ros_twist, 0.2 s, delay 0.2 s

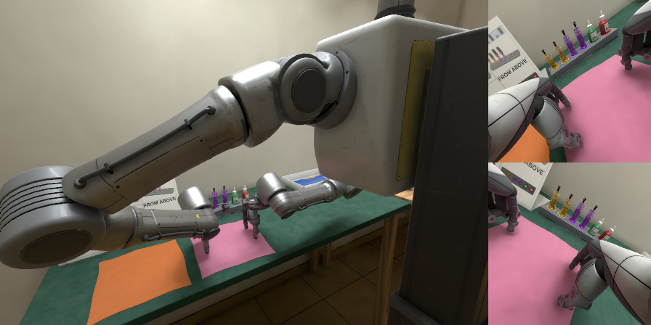R 418 153 25, 0 8 -100, 100 -7 -1, 38, tips 12 13 135, 16 89 136, 6 48 80, -11 43 71. L 431 326 26, -1 -8 -100, -100 7 1, 39, tips 12 -13 134, 16 -89 136, 7 -47 80, -11 -43 71. Base. Camera -238 486 482, 87 -43 -25, -45 -89 -6

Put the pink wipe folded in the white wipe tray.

right_twist: {linear: {x: 0.000, y: 0.001, z: -0.018}, angular: {x: 0.00, y: 0.00, z: 0.00}}
right_gripper: {position: 0.038}
right_thumb: {thumb_x: 0.000, thumb_y: 0.000, thumb_z: 0.000}
right_index: {index_x: 0.000, index_y: 0.000, index_z: 0.000}
right_middle: {middle_x: 0.000, middle_y: 0.000, middle_z: 0.000}
right_ring: {ring_x: 0.000, ring_y: 0.000, ring_z: 0.000}
left_twist: {linear: {x: 0.000, y: 0.003, z: -0.025}, angular: {x: 0.00, y: 0.00, z: 0.00}}
left_gripper: {position: 0.039}
left_thumb: {thumb_x: 0.000, thumb_y: 0.000, thumb_z: 0.000}
left_index: {index_x: 0.000, index_y: 0.000, index_z: 0.000}
left_middle: {middle_x: 0.000, middle_y: 0.000, middle_z: 0.000}
left_ring: {ring_x: 0.000, ring_y: 0.000, ring_z: 0.000}
cmd_vel: {linear: {x: 0.000, y: 0.000}, angular: {z: 0.00}}
